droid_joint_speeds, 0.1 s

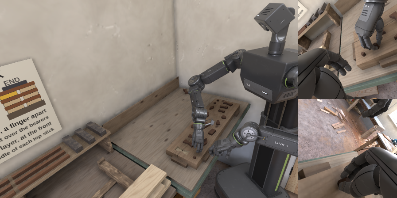R joints 56 27 -86 95 44 -40 12, 490 37 77, 14 3 -99, 44 89 9, 6, tips 12 33 104, 18 51 105, 3 53 107, -8 33 56, -18 33 50. L joints 35 60 -53 123 48 -55 23, 459 176 155, 4 -3 -100, -82 57 -5, 50, tips 13 -8 104, 20 -70 105, 6 -71 106, -8 -34 55, -18 -33 50. Torso joints 802. Base. Camera 884 708 837, -18 -86 -47, -96 27 -11

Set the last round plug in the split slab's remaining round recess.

[0.00, -0.03, -0.01, -0.07, 0.02, 0.03, -0.03, 1.00, 0.000, 0.000, 0.000, 0.000, 0.000, 0.000, 0.000, 0.000, 0.000, 0.000, 0.000, 0.000, 0.000, 0.000, 0.000, 0.00, 0.00, 0.00, -0.01, 0.01, 0.00, -0.01, 0.38, 0.000, 0.000, 0.000, 0.000, 0.000, 0.000, 0.000, 0.000, 0.000, 0.000, 0.000, 0.000, 0.000, 0.000, 0.000, 0.000, 0.000, 0.000, 0.00]
